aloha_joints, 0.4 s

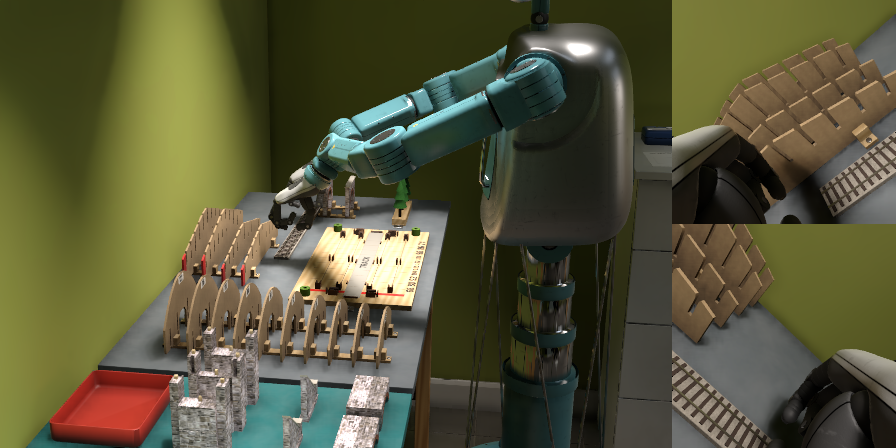R joints 63 36 -81 66 43 -41 46, 616 -267 30, 0 0 -100, 100 2 0, 9, tips 18 30 106, 18 64 108, 6 44 74. L joints 67 5 -84 64 27 -69 77, 582 11 62, 0 0 -100, -99 -12 0, 8, tips 17 -30 106, 18 -64 107, 6 -43 74. Torso joints 367. Base. Camera 44 2187 817, 19 -93 -31, -98 -19 0
[1.161, 0.079, -1.467, 1.116, 0.464, -1.210, 1.342, 0.09, 0.017, -0.030, 0.106, 0.018, -0.064, 0.107, 0.006, -0.043, 0.074, 1.107, 0.631, -1.409, 1.156, 0.749, -0.724, 0.806, 0.09, 0.018, 0.030, 0.106, 0.018, 0.064, 0.108, 0.006, 0.044, 0.074, 0.367, 0.000, 0.000, 0.000]

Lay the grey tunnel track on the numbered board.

[1.105, 0.039, -1.481, 1.005, 0.414, -1.120, 1.353, 0.09, 0.018, -0.030, 0.106, 0.018, -0.064, 0.108, 0.006, -0.043, 0.074, 1.099, 0.624, -1.409, 1.142, 0.743, -0.713, 0.806, 0.09, 0.018, 0.030, 0.106, 0.018, 0.064, 0.108, 0.006, 0.044, 0.074, 0.367, 0.000, 0.000, 0.000]
